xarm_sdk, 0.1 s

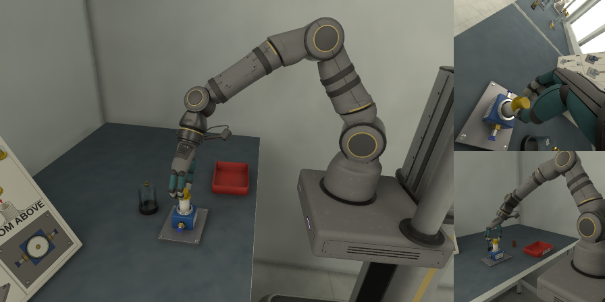R 490 127 959, 1 -1 -100, 30 95 -1, 27, tips 13 19 105, 18 60 105, 4 59 105. Base. Camera 362 699 1371, 5 -89 -46, -100 -8 5
arm.set_servo_cartesian([490.1, 126.7, 958.6, -179.4, 0.5, 162.6])
arm.set_gripper_position(288)
arm.move_thumb(12.7, 19.4, 104.8)
arm.move_index(17.8, 59.5, 105.4)
arm.move_middle(3.6, 59.1, 105.0)
base.move(0.0, 0.0, 0.0)

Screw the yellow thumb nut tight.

arm.set_servo_cartesian([489.9, 124.8, 958.9, -180.0, 0.1, 199.1])
arm.set_gripper_position(285)
arm.move_thumb(12.9, 19.4, 104.9)
arm.move_index(18.5, 60.0, 105.3)
arm.move_middle(3.7, 58.6, 104.8)
